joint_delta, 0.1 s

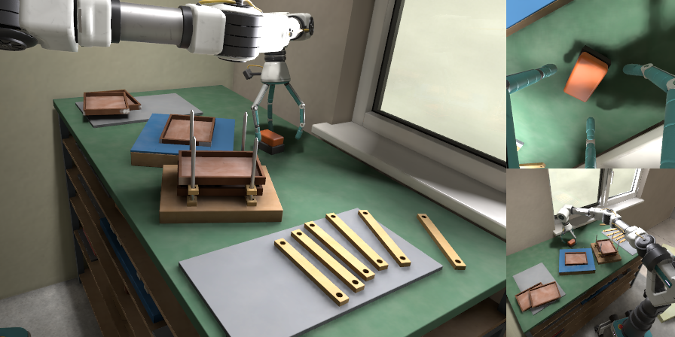R joints 66 83 -63 54 -102 95 -151, 382 -756 844, -21 -8 -98, 51 -86 -4, 114, tips 0 -64 199, 54 31 200, -54 31 200. Torso joints 299. Base. Camera -730 -481 1290, 88 -17 -44, -15 -98 8

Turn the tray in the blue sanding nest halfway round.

R531507520516485552554530t500483500i515509500m485509500 B500500500
